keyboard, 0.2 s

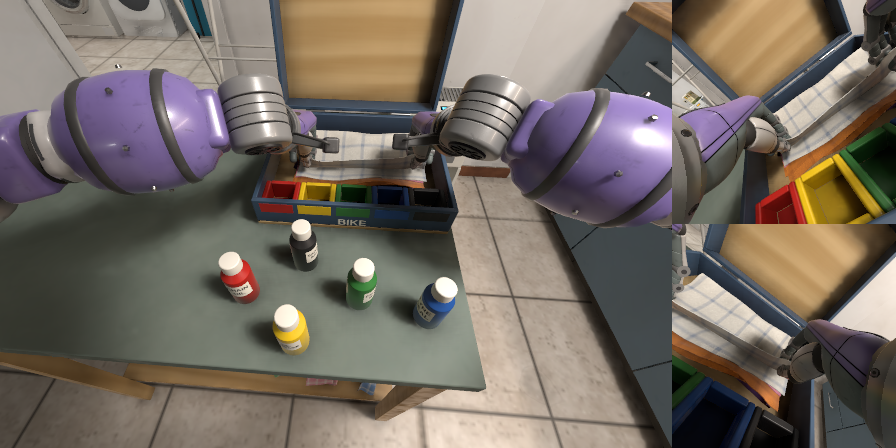R 146 347 413, 1 99 17, 2 -17 99, 0, tips 15 48 123, 21 62 125, 4 62 125, -12 56 121. L -54 347 417, 2 98 17, -13 17 -98, 0, tips 15 -49 124, 21 -60 126, 4 -59 125, -12 -52 120. Base. Head 5 52. Camera 395, 0 79 62, 100 0 0

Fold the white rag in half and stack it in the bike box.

R> a1 s1 thumb 0 -11 4 index 0 4 1 middle 0 2 1 ring -1 5 0 L> s1 thumb -1 13 5 index 0 -7 2 middle 0 -4 1 ring -1 -6 1
